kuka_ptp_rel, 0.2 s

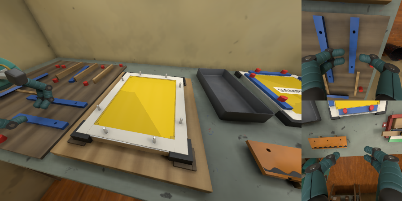R joints 87 108 -82 120 -76 79 -61, 334 -428 203, 0 0 -100, 1 -100 0, 60, tips 0 -39 145, 12 38 146, -12 38 146. L joints 47 93 -63 130 76 -65 53, 303 357 42, 3 0 -100, -100 0 -3, 31, tips 0 25 130, 12 -23 131, -12 -23 131. Torso joints 483. Base. Head 12 41. Camera 190 17 247, 74 15 -66, 20 -98 0

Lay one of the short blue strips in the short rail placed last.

R: GRIP(59.9)
L: PTP_REL {A1 -0.25, A2 0.18, A3 -0.14, A4 -0.27, A5 -0.05, A6 0.42, A7 -0.41}
L: GRIP(30.8)
